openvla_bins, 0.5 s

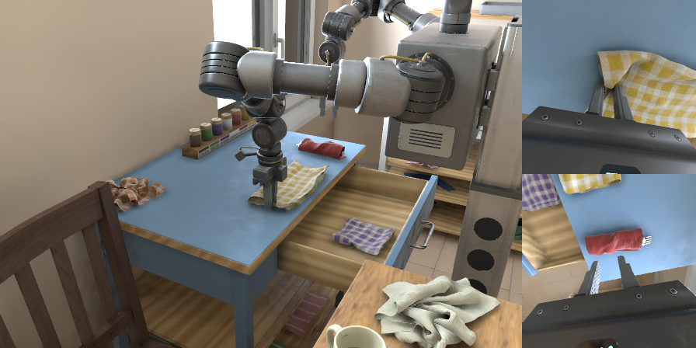R 229 -207 1544, 0 91 43, -87 -21 45, 32. L 27 76 1273, 2 89 45, 49 -41 77, 17. Base. Camera 1385, -1 -90 -43

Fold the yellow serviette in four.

128 128 128 128 128 128 75 131 126 133 128 128 128 11 128 128 128
